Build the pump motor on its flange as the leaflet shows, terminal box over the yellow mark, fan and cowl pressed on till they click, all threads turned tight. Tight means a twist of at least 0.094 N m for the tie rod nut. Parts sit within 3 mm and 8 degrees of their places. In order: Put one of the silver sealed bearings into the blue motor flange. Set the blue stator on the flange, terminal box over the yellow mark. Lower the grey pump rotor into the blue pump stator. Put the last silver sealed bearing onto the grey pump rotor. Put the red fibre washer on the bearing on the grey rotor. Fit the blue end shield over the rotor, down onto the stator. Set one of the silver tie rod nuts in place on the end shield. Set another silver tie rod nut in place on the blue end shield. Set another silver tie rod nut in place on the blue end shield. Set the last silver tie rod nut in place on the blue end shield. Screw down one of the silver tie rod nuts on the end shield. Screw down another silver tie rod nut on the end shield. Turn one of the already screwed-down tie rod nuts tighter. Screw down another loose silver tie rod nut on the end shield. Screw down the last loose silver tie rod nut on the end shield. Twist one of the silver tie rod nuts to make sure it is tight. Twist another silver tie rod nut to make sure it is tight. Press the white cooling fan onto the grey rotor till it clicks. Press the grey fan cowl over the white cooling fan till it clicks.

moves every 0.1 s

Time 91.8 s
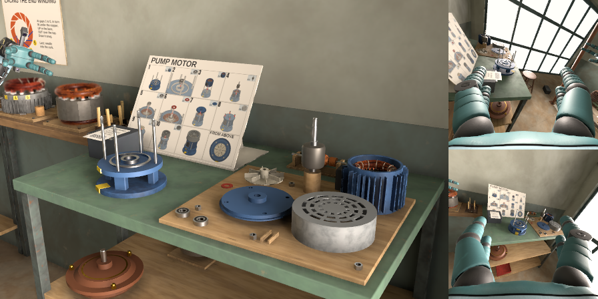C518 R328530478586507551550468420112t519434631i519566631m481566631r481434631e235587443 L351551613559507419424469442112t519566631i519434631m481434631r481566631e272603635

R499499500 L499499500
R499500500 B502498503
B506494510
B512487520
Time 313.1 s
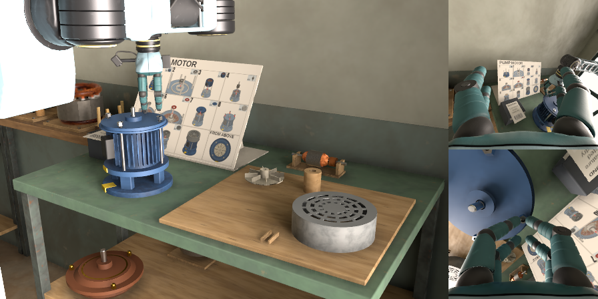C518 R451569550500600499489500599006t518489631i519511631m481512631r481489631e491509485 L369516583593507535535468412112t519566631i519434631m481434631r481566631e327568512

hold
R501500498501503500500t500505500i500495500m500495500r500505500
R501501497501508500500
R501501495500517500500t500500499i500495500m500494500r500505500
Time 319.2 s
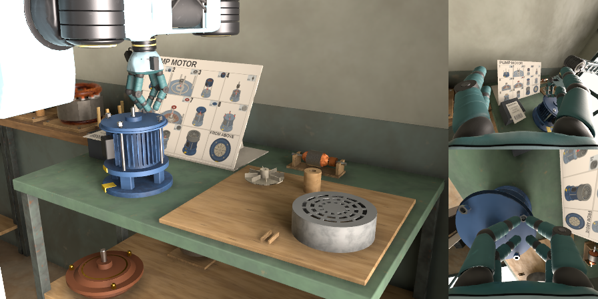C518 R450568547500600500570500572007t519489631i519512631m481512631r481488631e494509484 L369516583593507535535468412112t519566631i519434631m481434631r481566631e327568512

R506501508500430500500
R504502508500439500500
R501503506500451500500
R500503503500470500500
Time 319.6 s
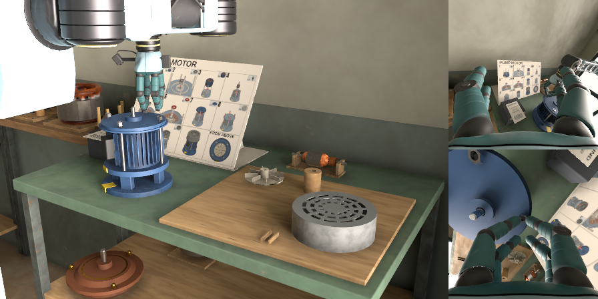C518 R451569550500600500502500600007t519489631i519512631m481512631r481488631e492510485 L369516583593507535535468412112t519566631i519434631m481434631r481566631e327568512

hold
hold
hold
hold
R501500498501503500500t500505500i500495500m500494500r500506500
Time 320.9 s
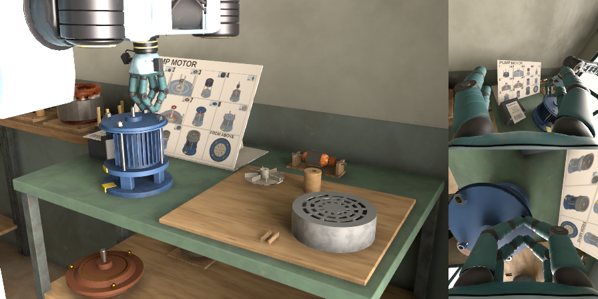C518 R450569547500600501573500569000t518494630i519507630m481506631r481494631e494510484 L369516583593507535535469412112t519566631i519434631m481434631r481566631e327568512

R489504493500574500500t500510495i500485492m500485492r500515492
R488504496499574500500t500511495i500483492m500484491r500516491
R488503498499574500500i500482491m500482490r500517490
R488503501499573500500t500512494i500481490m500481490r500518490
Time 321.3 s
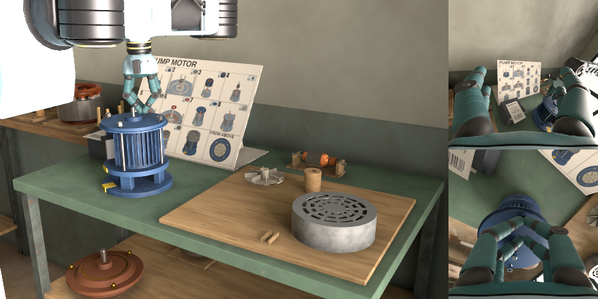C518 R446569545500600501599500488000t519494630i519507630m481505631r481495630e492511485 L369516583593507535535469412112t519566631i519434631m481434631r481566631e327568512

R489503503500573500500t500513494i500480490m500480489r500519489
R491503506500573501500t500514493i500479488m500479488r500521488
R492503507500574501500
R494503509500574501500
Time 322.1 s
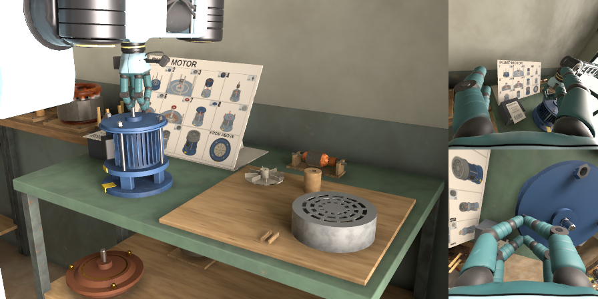C518 R442570551501600500470500405000t519494630i519507630m481505631r481495630e486513489 L369516583593507535535469412112t519566631i519434631m481434631r481566631e327568512

R506503508501574501500
R508503506501574501500
R510503504501573500500
R511503502501574500500
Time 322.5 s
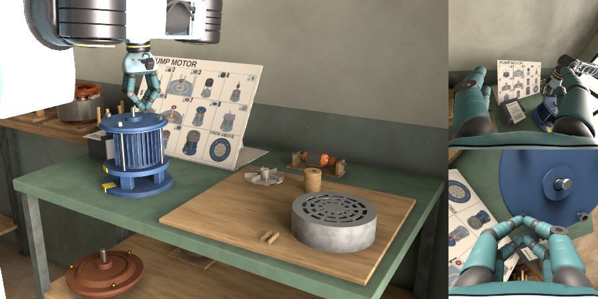C518 R445570554500600500407500463000t519494630i519507630m481505631r481495630e485514489 L369516583593507535535469412112t519566631i519434631m481434631r481566631e327568512

R511503500501572500500
R510503498501563501500
R507503497500550501500
R504503497500531500500
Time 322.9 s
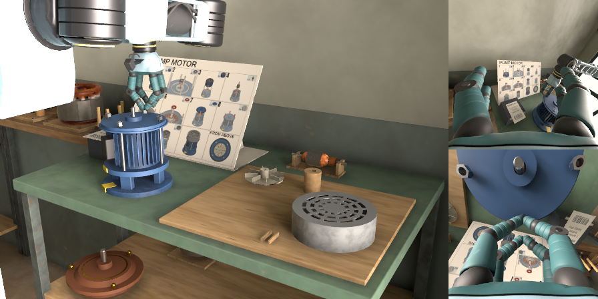C518 R448570554500600500407500537000t519494630i519506630m481505631r481495630e487515488 L369516583593507535535469412112t519566631i519434631m481434631r481566631e327568512

hold
R500503499501505500500
hold
hold
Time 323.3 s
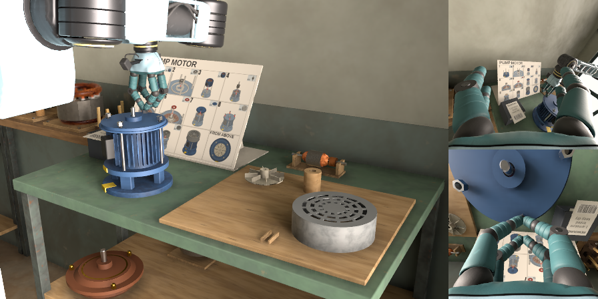C518 R449570554500600500413500549000t519494630i519506630m481505631r481495630e487515488 L369516583593507535535469412112t519566631i519434631m481434631r481566631e327568512

R499502499500498500500i500480489m500480488r500520488
R499500499500496500500t499509496i500485493m500486492r500514492
R498495500500491500500t499501499i500497498m500497498r500503498
R497489500501486500500t499495501i500505501m500506501r500494501
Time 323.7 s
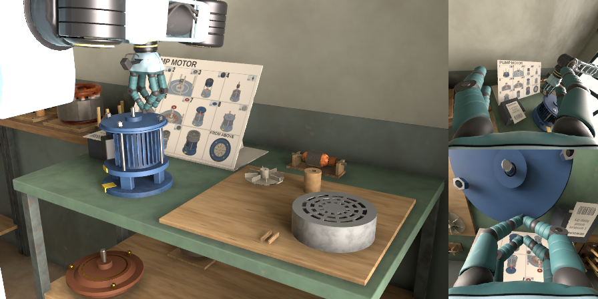C518 R449570554500600499411500545000t519494630i519506630m481506630r481494630e487515488 L369516583593507535535468412112t519566631i519434631m481434631r481566631e327568512

R496484500501476500500t500494501i500506501m500506501r500494501
R495483499501466500500
R492483498500451500500t500498500r500497500
R490483496500439500500
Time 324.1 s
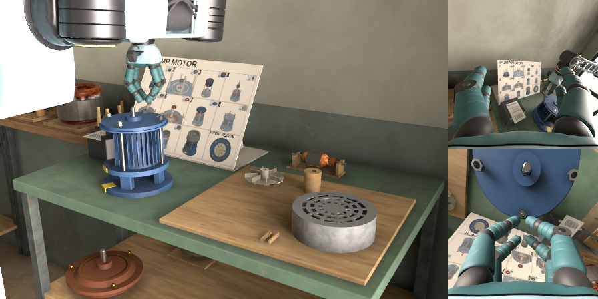C518 R447565555500600500402500517007t519488631i519511631m481511631r481489631e486512489 L369516583593507535535468412112t519566631i519434631m481434631r481566631e326568512

R487486490500430500500
R487489483500427500500
R487494476500426500500
R488497470500427500500
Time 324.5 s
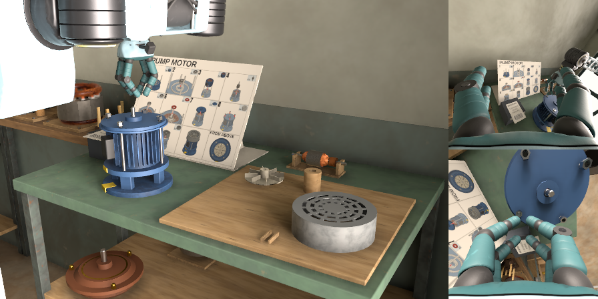C518 R443560551500600500421500439008t519488631i519512631m481512632r481488631e488509488 L369516583593507535535468412112t519566631i519434631m481434631r481566631e327568512

R489499466500427500500
R491499462499427500500
R493499460499426500500
R495500458499426500500
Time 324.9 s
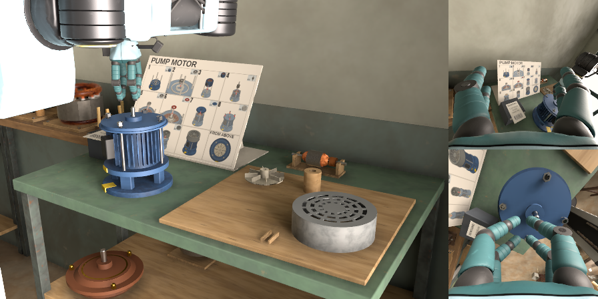C518 R439560538500600500508500400008t519488631i519512631m481512632r481488631e493509484 L369516583593507535535468412112t519566631i519434631m481434631r481566631e327568512

R497500458499426500500
R499500459499427500500
R502500462499427500500
R503500465499427500500
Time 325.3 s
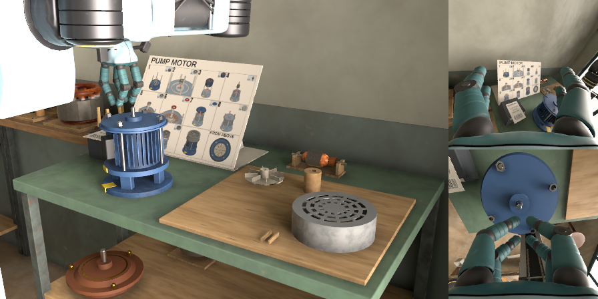C518 R438560526500600501576500434008t519488631i519512631m481512632r481488631e499509479 L369516583593507535535468412112t519566631i519434631m481434631r481566631e327568512

R505500470499427500500
R506500475499426500500
R507501482499426500500
R507503488499426500500
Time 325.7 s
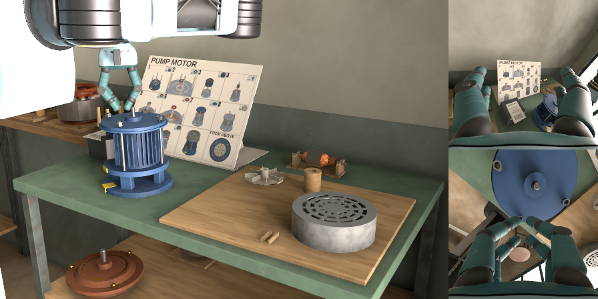C518 R440560516500600501599500517008t519488631i519512631m481512632r481488631e504509474 L369516583593507535535468412112t519566631i519434631m481434631r481566631e327568512

R507505495499427500500
R507507501499427500500
R506507506500427500500
R504507509500428500500
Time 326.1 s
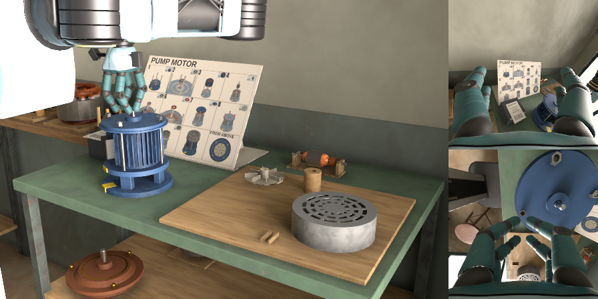C518 R442562515500600500539500592008t519488631i519512631m481512632r481488631e505510472 L369516583593507535535468412112t519566631i519434631m481434631r481566631e327568512

R502507509500437500500
R500507507500450500500
R500505504500469500500
hold
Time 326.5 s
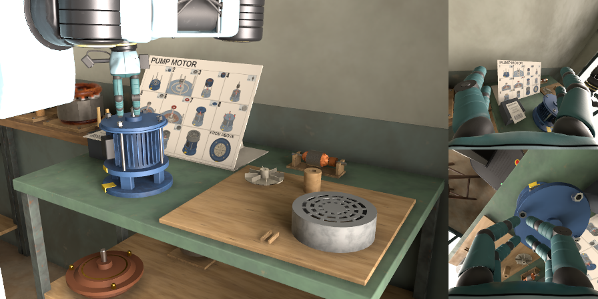C518 R442564518500600500480500598008t519488631i519512631m481512632r481488631e504511473 L369516583593507535535468412112t519566631i519434631m481434631r481566631e327568512

hold
hold
hold
R499502498500499500500
R499505497500497500500
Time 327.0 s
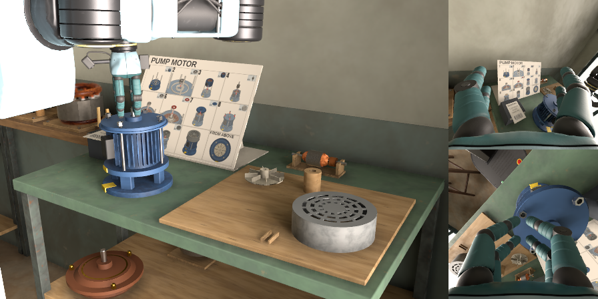C518 R442565519500600500472500596008t519488631i519512631m481512632r481488631e504511473 L369516583593507535535468412112t519566631i519434631m481434631r481566631e327568512

R499507498500495500500
R500508498501495500500
R500507499501496500500
R500505499500497500500
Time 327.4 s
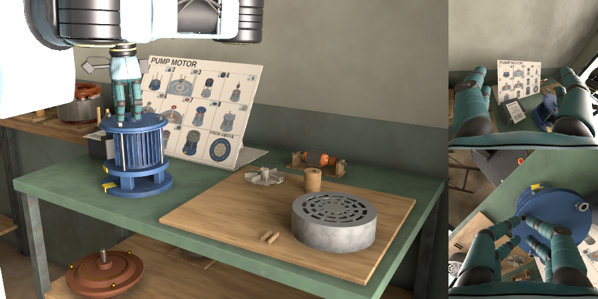C518 R442568518500600500467500594008t519488631i519512631m481512632r481488631e504512473 L369516583593507535535468412112t519566631i519434631m481434631r481566631e327568512

R500503499
hold
hold
hold
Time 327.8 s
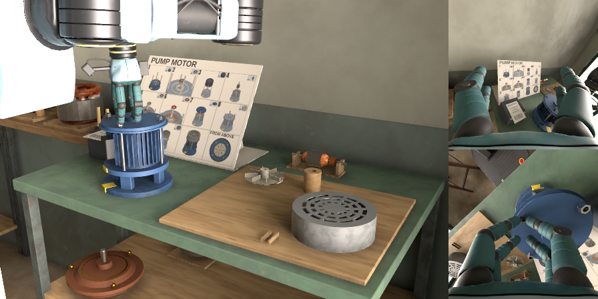C518 R442568519500600499465501594008t519488631i519512631m481512632r481488631e504513473 L369516583593507535535468412112t519566631i519434631m481434631r481566631e327568512

R500500498501503500500t500505500i500495500m500494499r500505500
R500501497501507500500
R501501496500517500500t500505500i500495500m500494500r500505500
R501502494500528500500t500505500i500495500m500496500r500505500
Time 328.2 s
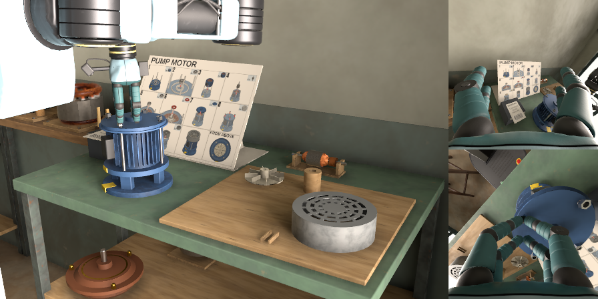C518 R442568518500600500477500597000t519493631i519509631m481507631r481492631e504513473 L369516583593507535535468412112t519566631i519434631m481434631r481566631e327568512

R501503491500544500500t500503499i500494498m500496498r500505498
R500504489500558500500t500509496i500486493m500486493r500514493
R498504488500567500500t500514493i500478488m500479488r500522488
R496504488500570500500t500515492i500477487m500478487r500522487
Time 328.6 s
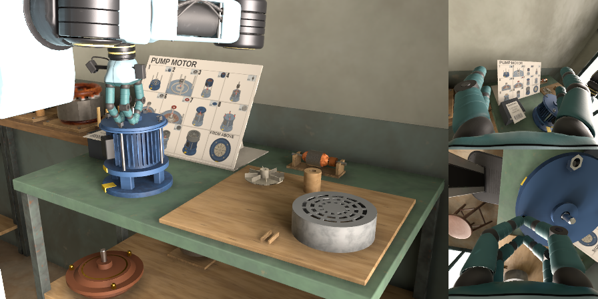C518 R442569515500600500534500594000t519495631i519507631m481505631r481494631e505514472 L369516583593507535535468412112t519566631i519434631m481434631r481566631e327568512

R494504489500571500500
R492504491500572500500
R490503493499572499500
R490503495499572500500
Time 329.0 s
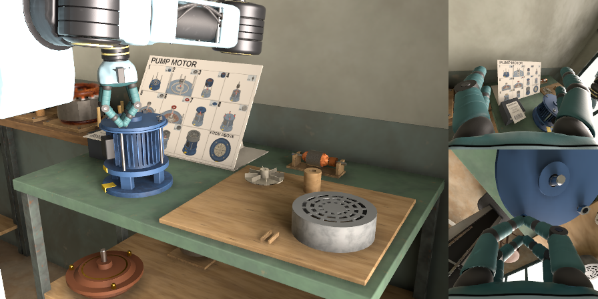C518 R439569513500600501593500536000t519495630i519507631m481505631r481495631e504517472 L369516583593507535535468412112t519566631i519434631m481434631r481566631e327568512

R489503497499571500500e492504509
R489503499499571500500e491507509
R490503502499571500500e491507509
R491503504499572500500
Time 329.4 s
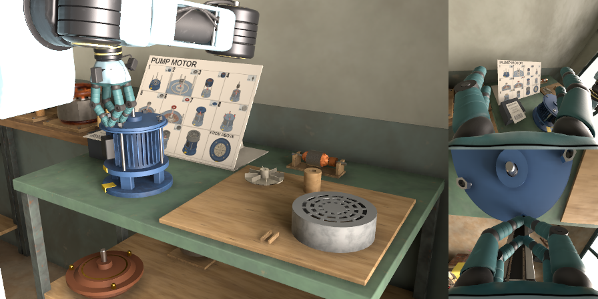C518 R435569513500600500583500445000t519495630i519507631m481505631r481495631e501518475 L369516583593507535535468412112t519566631i519434631m481434631r481566631e326568513

R493503505500572500500
R494503507500572501500
R496503508500572501500
R498503508500572501500
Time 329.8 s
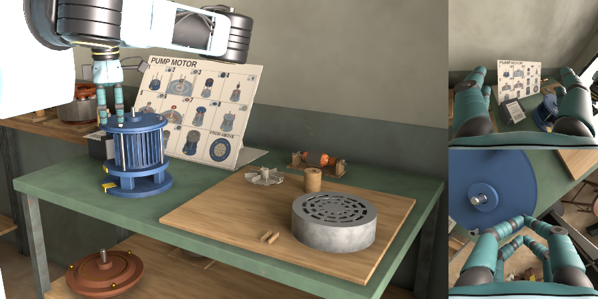C518 R433569517500600500513500401000t519494630i519507631m481505631r481495631e499521477 L369516583593507535535468412112t519566631i519434631m481434631r481566631e327568512

R501503509500572500500
R503504508500571500500
R505503507500571501500
R507503506500572501500
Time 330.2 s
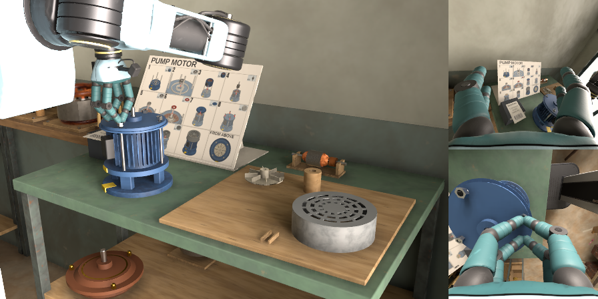C518 R434569520501600500434500425000t519494631i519506631m481505631r481495631e497524478 L369516583593507535535468412112t519566631i519434631m481434631r481566631e327568512

R509503504501572501500i500478488
R510503502501570500500
R509503500501562500500
R507504499500550501500
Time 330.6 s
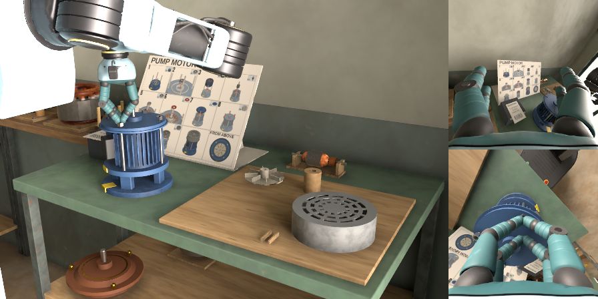C518 R437569522501600500401501487000t519494631i519506631m481505631r481495631e497527476 L369516583593507535535468412112t519566631i519434631m481434631r481566631e327568512

R505504498500531501500
hold
hold
hold
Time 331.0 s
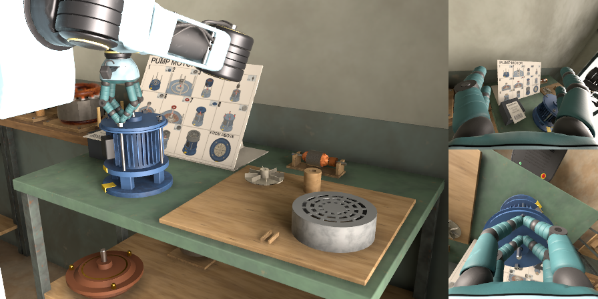C518 R438569522500600499401500514000t519494631i519506631m481505631r481495631e498528475 L369516583593507535535468412112t519566631i519434631m481434631r481566631e326568512

hold
R499502499501499500500t500514493m500479488r500521488
R499501499501496500500t500510495i500484492m500485492r500515492
R498499499501491500500t500501498i500496497m500497497r500504497
R497497498500485500500t499495500i500504500m500505500r500495500
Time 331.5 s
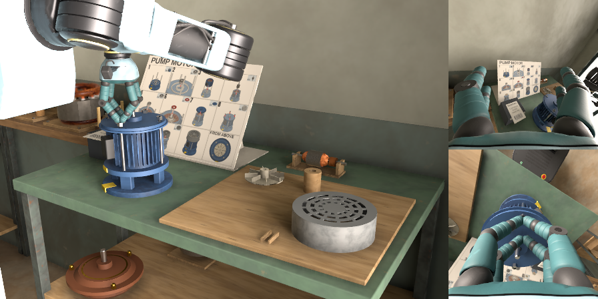C518 R438569522500600500400500508000t519493630i519506630m481506630r481494630e498528476 L369516583593507535535468412112t519566631i519434631m481434631r481566631e326568512

R496496498500476500500t499495501i500505501m500506501r500494501e501485505
R495496498500466500500m500505501e501482506
R493497497501452500500
R492498495500440500500r500499500
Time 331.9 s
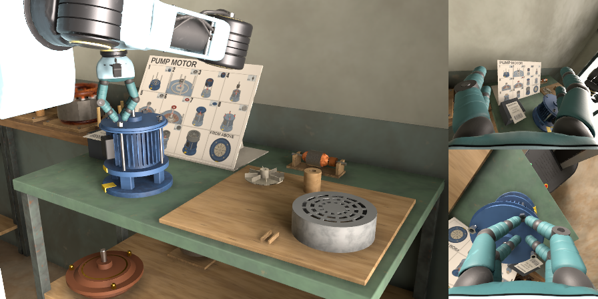C518 R436568521500600500407500464005t518489631i519511631m481511631r481489631e498523477 L369516583593507535535468412112t519566631i519434631m481434631r481566631e326568512

R491499493500433500500i500501500
R492499491500430500500
R494499489500429500500
R496500488500429500500
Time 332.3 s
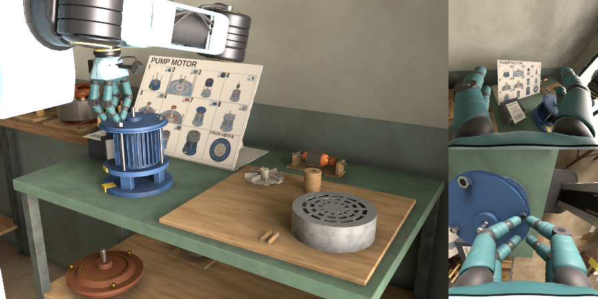C518 R433567519500600500465500406006t518489631i519511631m481512631r481489631e498520478 L369516583593507535535468412112t519566631i519434631m481434631r481566631e326568512

R499500487500429500500
R501500487500429500500
R503499488500429500500
R505499489499429500500
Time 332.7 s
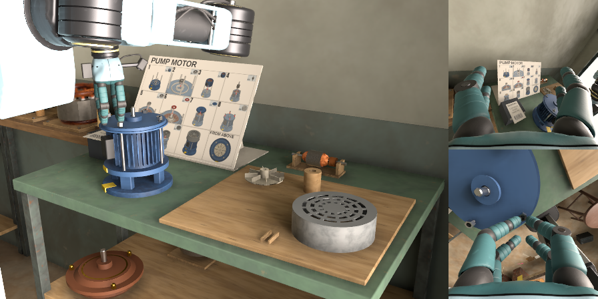C518 R433567515500600500547500412006t518489631i519512631m481512631r481489631e499518477 L369516583593507535535468412112t519566631i519434631m481434631r481566631e326568512

R507500490499429500500
R509500491499429500500
R511500494500429500500
R511499496500429501500
